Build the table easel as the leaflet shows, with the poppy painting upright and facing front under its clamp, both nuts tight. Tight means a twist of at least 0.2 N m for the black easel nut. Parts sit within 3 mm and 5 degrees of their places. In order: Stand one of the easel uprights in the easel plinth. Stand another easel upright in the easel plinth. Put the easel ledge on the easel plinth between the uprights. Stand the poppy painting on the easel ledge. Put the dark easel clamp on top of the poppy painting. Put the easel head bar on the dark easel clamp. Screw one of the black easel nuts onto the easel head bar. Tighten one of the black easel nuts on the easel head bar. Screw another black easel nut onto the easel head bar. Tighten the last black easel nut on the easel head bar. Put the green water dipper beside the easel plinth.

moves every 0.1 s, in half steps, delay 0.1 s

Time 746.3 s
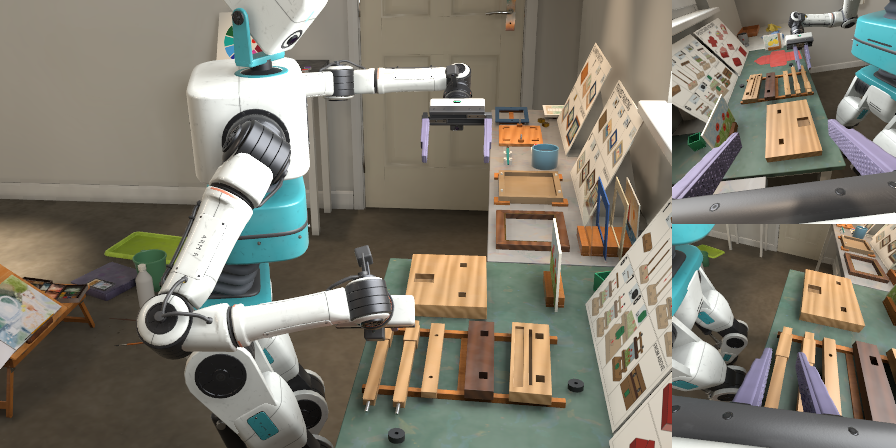C522 R515683564512560579599498486036e432649513 L563643680486550414401500516128e497610743

R499514502503508503500
hold
hold
hold
R500514502
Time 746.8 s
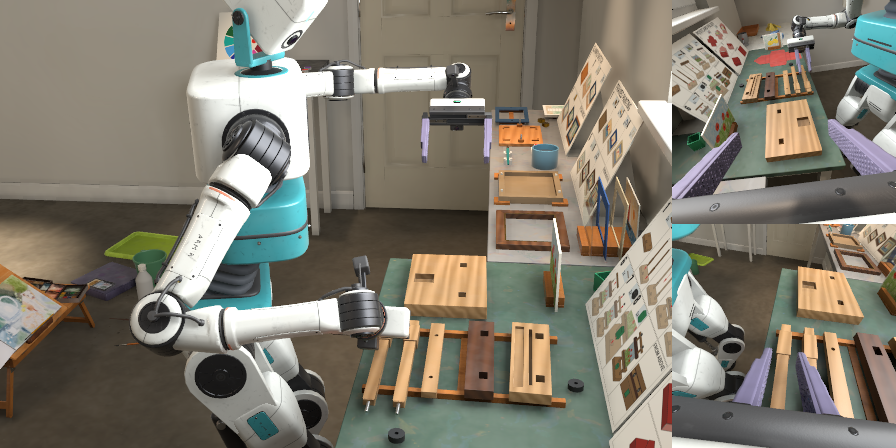C522 R515685565514559580598500482036e430650515 L563643680486550414401500516128e497610743

R502530501
R502540500
R500542500
R500538500
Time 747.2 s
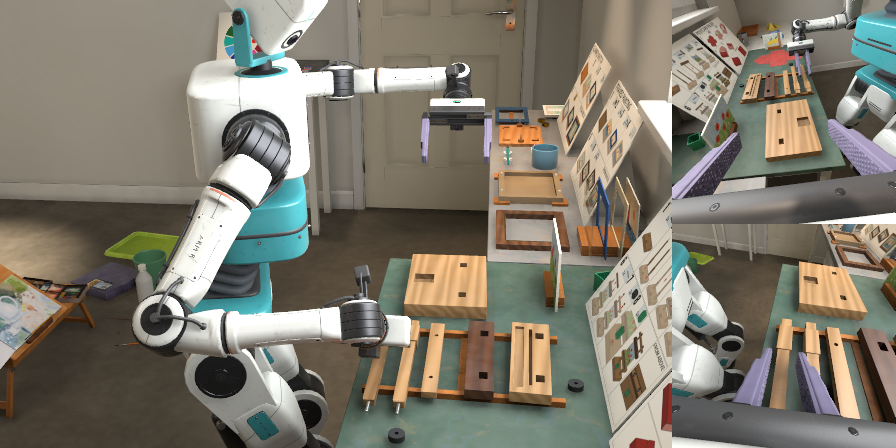C522 R515692565514559580598500482036e430651517 L563643680486550414401500516128e497610743

R500530500500500498500
R500516500
hold
R500500500
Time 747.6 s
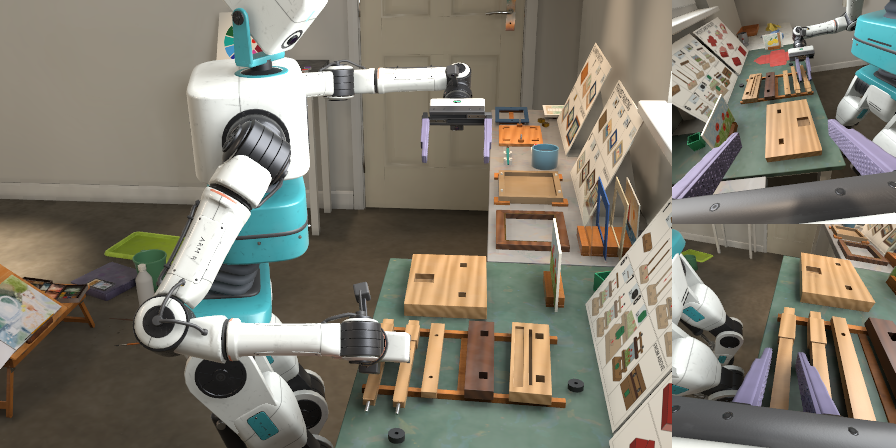C522 R515697565515559580598499482036e430652518 L563643680486550414401500516128e497610743

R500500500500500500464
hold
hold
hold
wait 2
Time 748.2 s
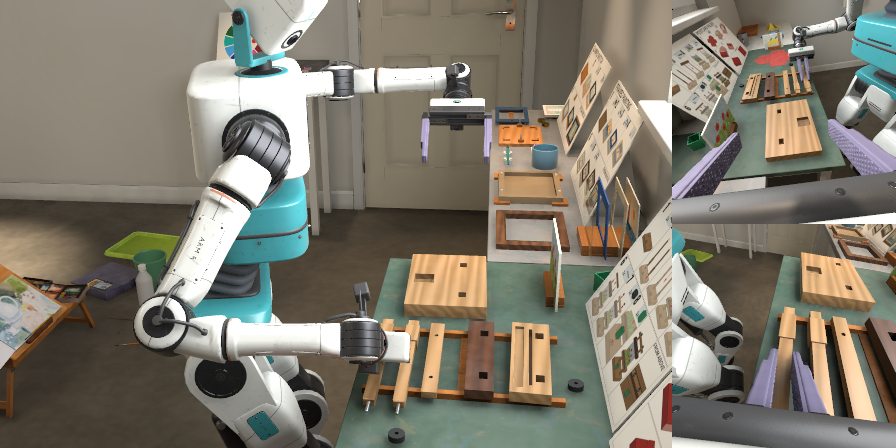C522 R515697565515559580598499482019e430652518 L563643680486550414401500516128e497610743

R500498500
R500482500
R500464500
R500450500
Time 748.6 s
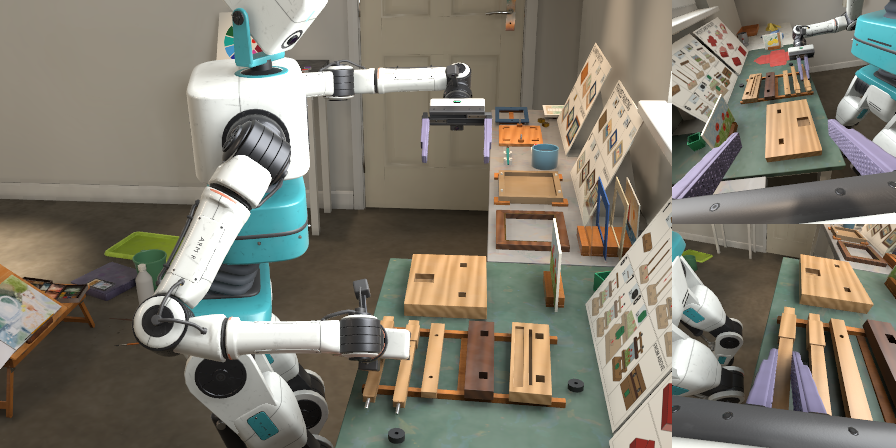C522 R515693565515559580598499482019e430651517 L563643680486550414401500516128e497610743

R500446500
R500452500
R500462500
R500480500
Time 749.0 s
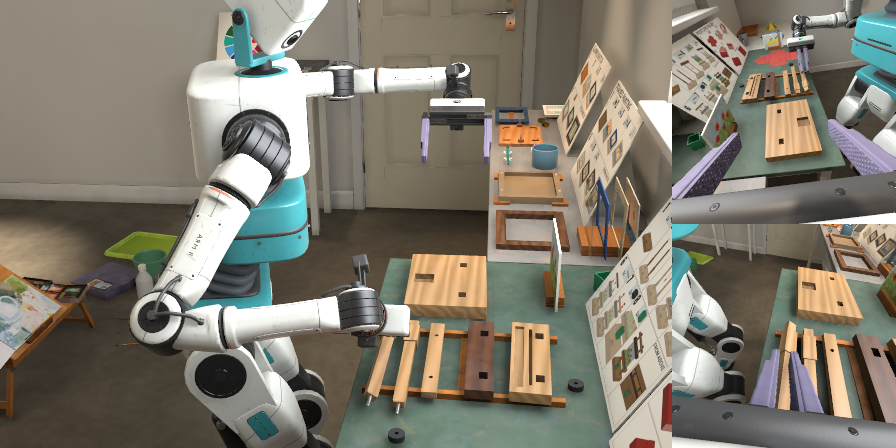C522 R515683565515559579598499482000e430649514 L563643680486550414401500516128e497610743

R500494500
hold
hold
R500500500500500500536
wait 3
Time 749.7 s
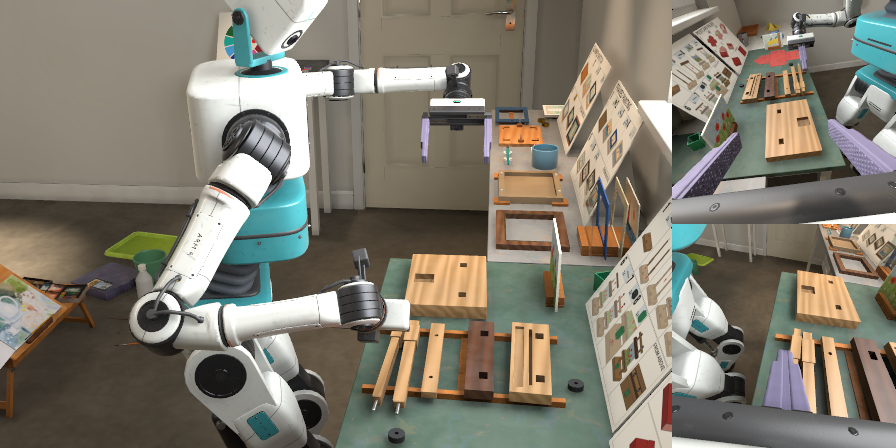C522 R515682565515559580598499482000e430649514 L563643680486550414401500516128e497610743

hold
hold
hold
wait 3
R499506478496502501486
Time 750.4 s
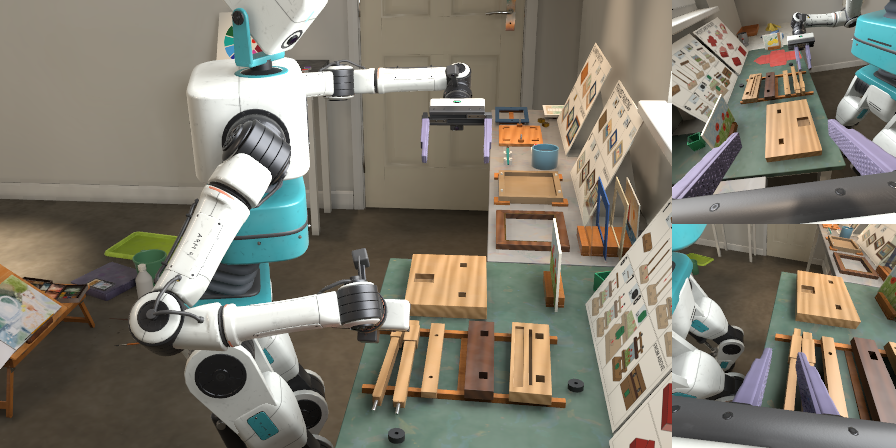C522 R515682565515559580598499482036e430649514 L563643680486550414401500516128e497610743

R498512451490502502500
R496516423484502502500
R493522405480504503500
R494524399478506503500
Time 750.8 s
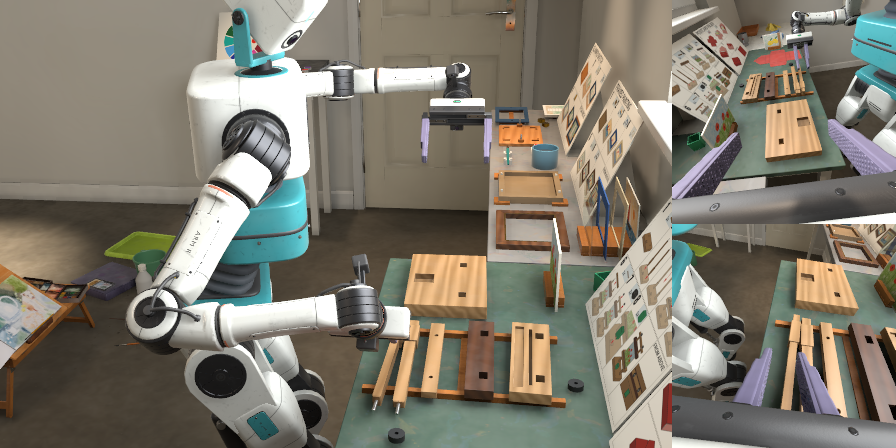C522 R514685552515566574598499481022e429645511 L563643680486550414401500516128e497610743

R495524404478504503500
R496528431484502504500
R499536461490502502500
R500538484
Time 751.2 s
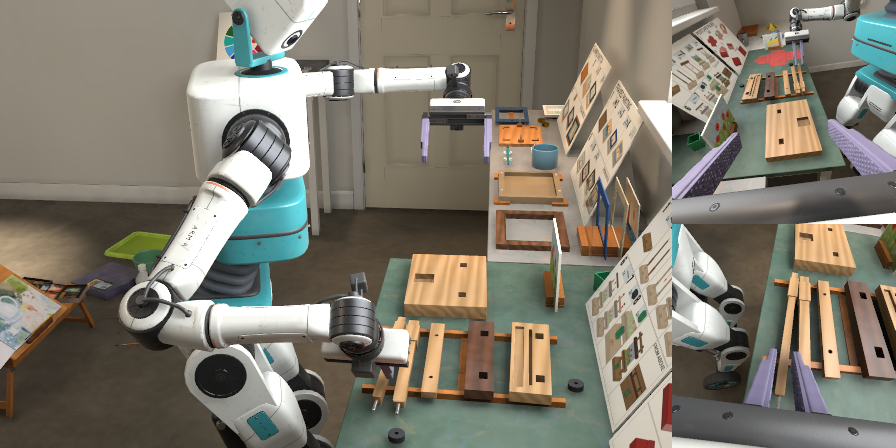C522 R513691535516575565598499478022e429642508 L563643680486550414401500516128e497610743

R499534496
R498522500
hold
hold
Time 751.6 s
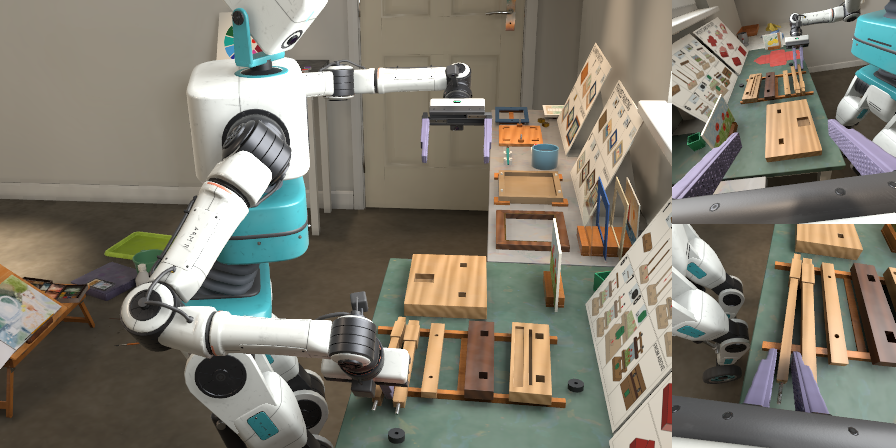C522 R513697534516575564597498478022e429643509 L563643680486550414401500516128e497610743

R500500500498500500478
hold
R500500500500500500500
hold
